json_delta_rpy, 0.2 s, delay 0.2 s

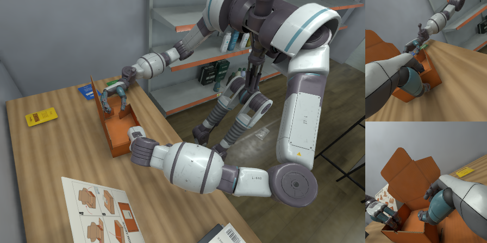R 624 -215 859, 18 93 -31, 97 -13 18, 43, tips 27 28 153, 30 91 154, 7 92 154. L 612 14 821, -2 -22 -98, 9 97 -22, 6, tips 22 -50 151, 30 -76 153, 6 -76 153. Base. Camera 804 499 1562, -46 -51 -73, -83 54 14

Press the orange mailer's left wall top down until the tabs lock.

{"right": {"grip": 0.39}, "left": {"position": {"x": -0.4, "y": -0.2, "z": -1.8}, "rotation": {"roll": 2.9, "pitch": -0.2, "yaw": 0.0}, "grip": 0.00, "thumb": {"thumb_x": -0.2, "thumb_y": 0.2, "thumb_z": 1.1}}}
